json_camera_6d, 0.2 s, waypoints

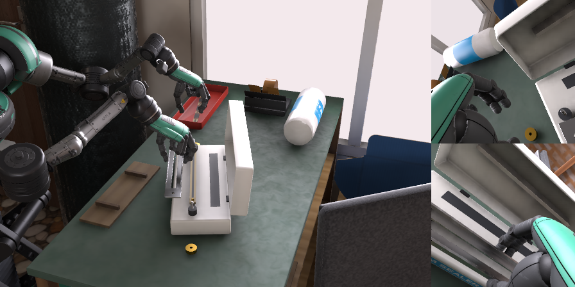R -105 36 1369, 0 87 50, 100 -1 2, 34, tips 16 22 124, 24 70 126, 7 70 126, -10 43 56, -22 42 51. L -74 -106 1556, 0 87 50, -99 8 -13, 41, tips 15 -19 124, 24 -75 126, 6 -75 125, -10 -40 66, -21 -39 60. Base. Camera 847, -1 -86 -50
{"right": {"position": [-0.105, 0.036, 1.369], "rotation": [-0.025, -0.500, 0.865, 1.000, -0.015, 0.021], "gripper": 0.034, "thumb": [0.016, 0.022, 0.124], "index": [0.024, 0.070, 0.126], "middle": [0.007, 0.070, 0.126], "ring": [-0.010, 0.043, 0.056], "little": [-0.022, 0.042, 0.051]}, "left": {"position": [-0.074, -0.106, 1.556], "rotation": [0.157, 0.491, -0.857, -0.988, 0.081, -0.134], "gripper": 0.041, "thumb": [0.015, -0.019, 0.124], "index": [0.024, -0.075, 0.126], "middle": [0.006, -0.075, 0.125], "ring": [-0.010, -0.040, 0.066], "little": [-0.021, -0.039, 0.060]}, "base": [0.000, 0.000, 0.000]}

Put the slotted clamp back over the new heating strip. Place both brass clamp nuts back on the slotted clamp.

{"right": {"position": [-0.106, 0.034, 1.374], "rotation": [-0.027, -0.503, 0.864, 1.000, -0.017, 0.021], "gripper": 0.019, "thumb": [0.019, 0.057, 0.111], "index": [0.022, 0.052, 0.120], "middle": [0.005, 0.055, 0.120], "ring": [-0.010, 0.044, 0.056], "little": [-0.022, 0.042, 0.051]}, "left": {"position": [-0.073, -0.109, 1.560], "rotation": [0.158, 0.492, -0.856, -0.988, 0.080, -0.136], "gripper": 0.042, "thumb": [0.015, -0.019, 0.124], "index": [0.024, -0.075, 0.126], "middle": [0.006, -0.075, 0.125], "ring": [-0.010, -0.041, 0.066], "little": [-0.021, -0.039, 0.059]}, "base": [0.000, 0.000, 0.000]}
